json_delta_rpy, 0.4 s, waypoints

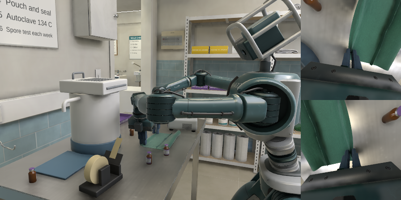R 506 -85 15, 0 20 -98, 100 0 0, 9. L 507 80 15, 1 -22 -98, -100 -1 0, 7. Base. Camera 126 971 379, 36 -92 -17, -93 -36 1

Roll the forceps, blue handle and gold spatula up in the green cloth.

{"right": {"position": {"x": -3.4, "y": -0.9, "z": -4.0}, "rotation": {"roll": -0.1, "pitch": 0.1, "yaw": 0.0}, "grip": 0.03}, "left": {"position": {"x": -2.7, "y": 0.3, "z": -3.0}, "rotation": {"roll": 0.2, "pitch": 0.1, "yaw": -0.2}, "grip": 0.02}, "base": {"forward": 0.1, "left": 0.0, "turn_left": 0.0}}
